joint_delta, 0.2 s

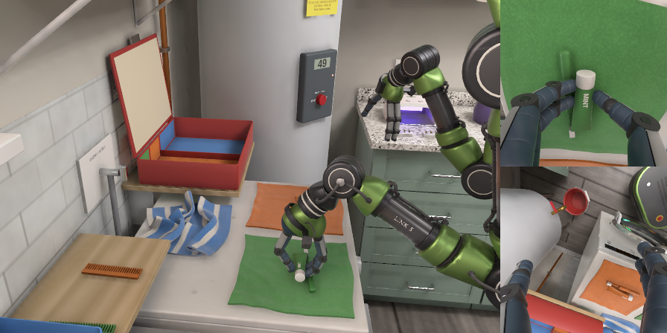R joints -7 7 141 -23 -100 -157, 483 -214 193, 21 1 -98, -87 47 -18, 126, tips 0 -75 146, 12 74 147, -12 74 147. L joints 16 -21 138 -13 -79 -163, 354 325 33, 0 0 -100, 81 58 0, 19, tips 0 19 145, 12 -17 147, -12 -18 147. Torso joints 605. Base. Camera -85 963 628, 62 -67 -42, -73 -68 1

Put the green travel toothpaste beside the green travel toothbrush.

Ri500500500m500500500 L501503497500500500499t500501500i500499500m500499500 B500500500
